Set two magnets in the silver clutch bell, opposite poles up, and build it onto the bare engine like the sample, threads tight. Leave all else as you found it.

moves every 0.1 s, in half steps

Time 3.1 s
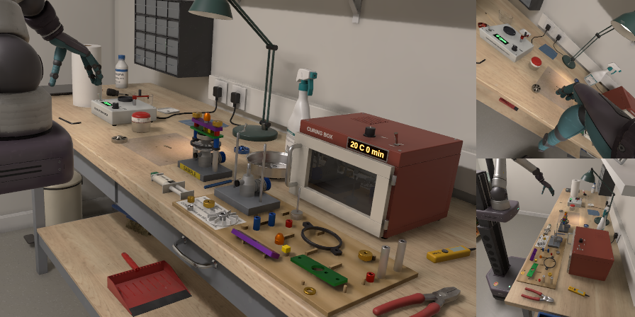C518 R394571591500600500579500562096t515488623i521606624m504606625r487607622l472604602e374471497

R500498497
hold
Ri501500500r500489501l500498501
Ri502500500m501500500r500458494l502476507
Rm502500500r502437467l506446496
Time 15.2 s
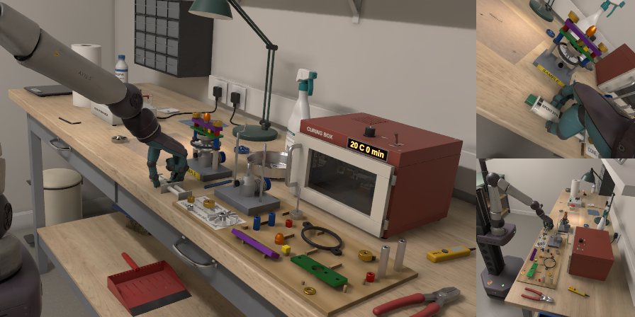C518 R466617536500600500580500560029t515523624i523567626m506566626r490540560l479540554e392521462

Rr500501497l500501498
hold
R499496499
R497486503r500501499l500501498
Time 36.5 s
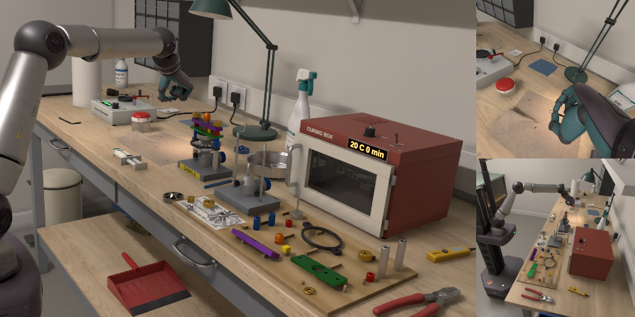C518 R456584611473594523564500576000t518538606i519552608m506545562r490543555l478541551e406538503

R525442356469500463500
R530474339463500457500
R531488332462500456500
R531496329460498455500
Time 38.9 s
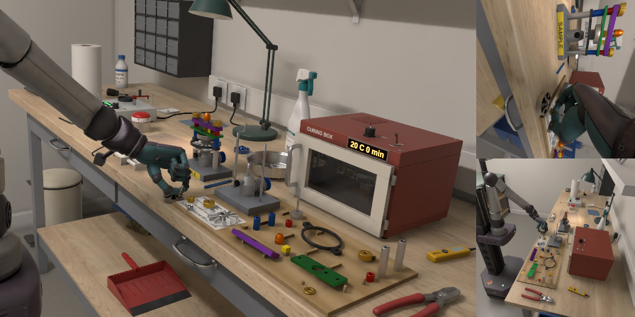C518 R478615511557568454563500578000t518538606i519552608m506545562r490543555l478541551e391520458

hold
hold
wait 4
R497502497497502494500
R496504499495502487500
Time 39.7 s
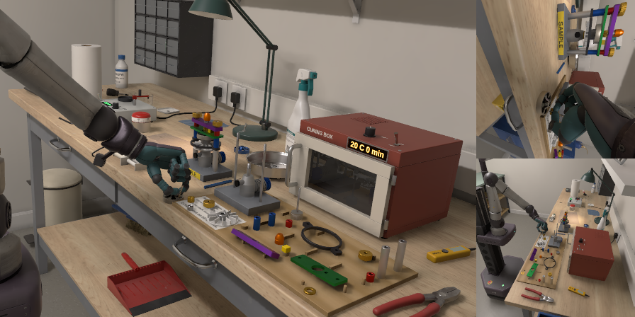C518 R478615510557567453563499577000t518538606i519552608m506545562r490543555l478541551e391520459

R496504499495502487500
R497502500
hold
hold
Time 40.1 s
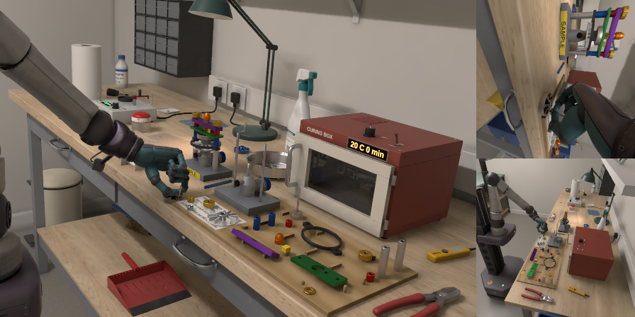C518 R477616511560564452564498577000t518538606i519552608m506545562r490543555l478541551e390521462

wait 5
R500500497499500499500
R500502497497500497500
R500504497497500494500
R501504499496500493500
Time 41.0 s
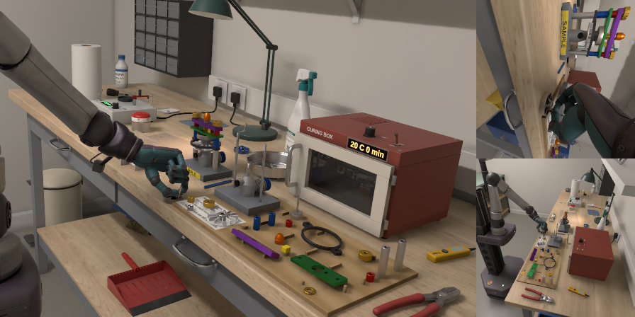C518 R477616510561562451564498577000t518538606i519552608m506545562r490543555l478541551e390521463

R501502499491500489500
R499502499488500486500
R497502500485500481500
R497502500484500479500
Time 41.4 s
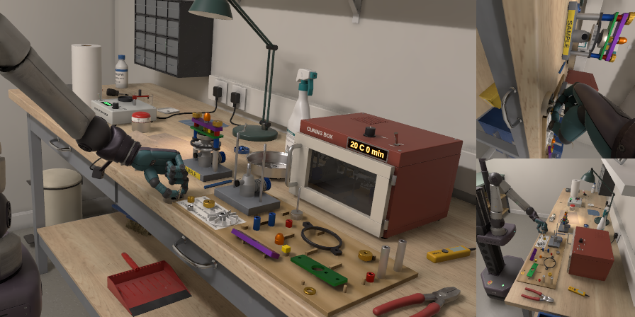C518 R478616510565555448564498577000t518538606i519552608m506545562r490543555l478541551e388522469

R497502500482500478500
R497504500482500478500
hold
hold
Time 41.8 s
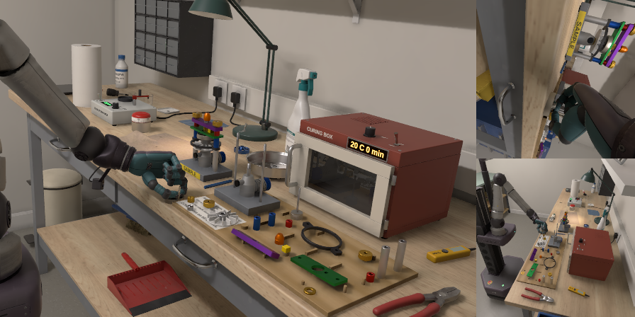C518 R477616511571542443563497577000t518538606i519552608m506545562r490543555l478541551e385524477

R499500499497500497500
hold
hold
hold
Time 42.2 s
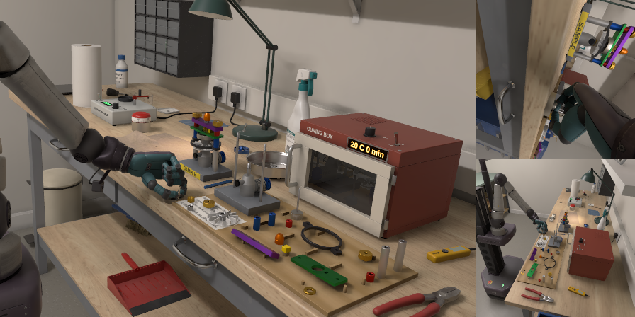C518 R477616511571540443563498577000t518538606i519552608m506545562r490543555l478541551e384525478

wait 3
R501500496
R501500496499500499500
R503500494
R504500493
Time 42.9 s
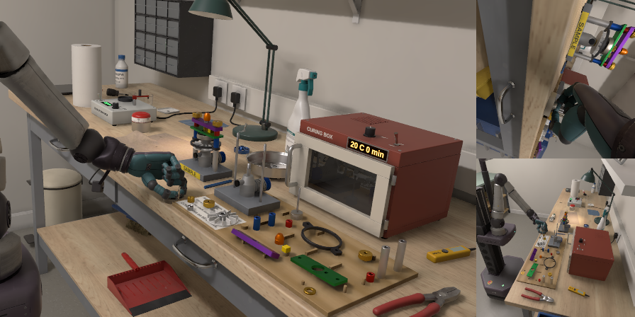C518 R477616511572540442563498577000t518538606i519552608m506545562r490543555l478541551e384525479

hold
R504500493
hold
R504500493
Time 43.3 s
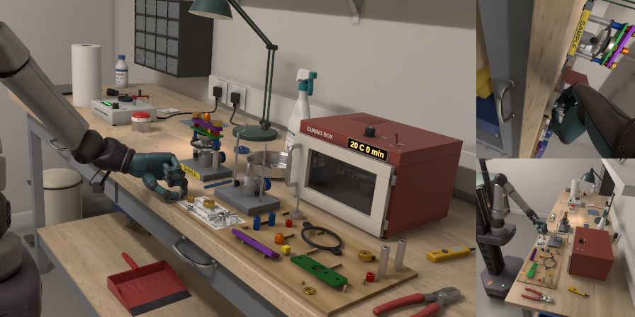C518 R478616510572539442563498577000t518538606i519552608m506545562r490543555l478541551e384525479

R503496494503500503500
R504494493506500505500
R505490494512500514500
R507486496519500521500
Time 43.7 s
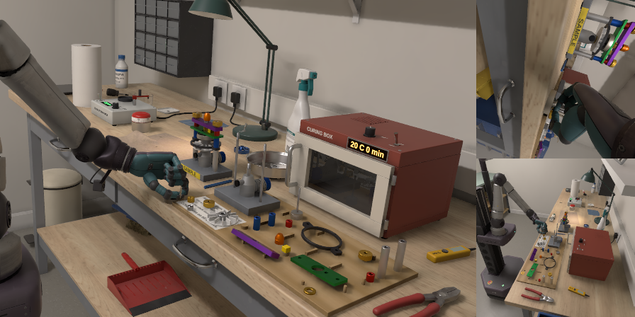C518 R478616509570543443563498577000t518538606i519552608m506545562r490543555l478541551e385524476

R507484498526500530500
R507486501532500539500
R509486503535500544500
R510486504537500546500
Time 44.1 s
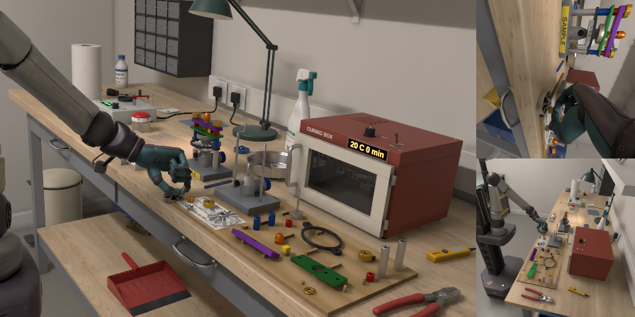C518 R479615510560564451564498577000t518538606i519552608m506545562r490543555l478541551e390521462

R510486504537500543500
R509488505534500537500
R504490504525498526500
hold
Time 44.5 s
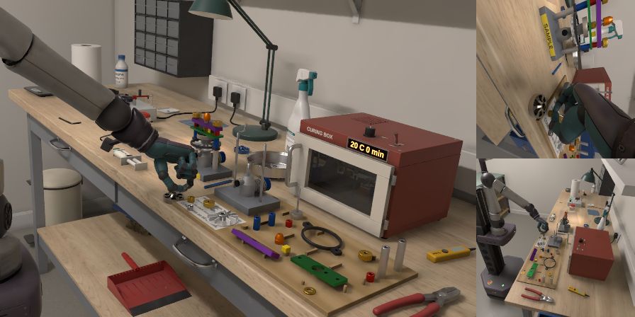C518 R480614511544582464565498576000t518538606i519552608m506545562r490543555l478541551e393520452

hold
R501498499
hold
hold
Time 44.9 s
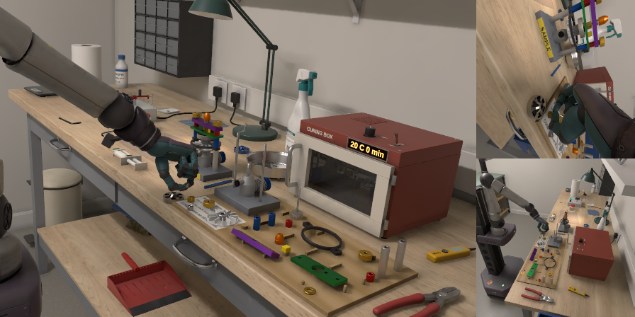C518 R480614512542584467564498577000t518538606i519552608m506545562r490543555l478541551e393520451

hold
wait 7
R494502497490500488500
R491504497478502474500
R487506499469500463500
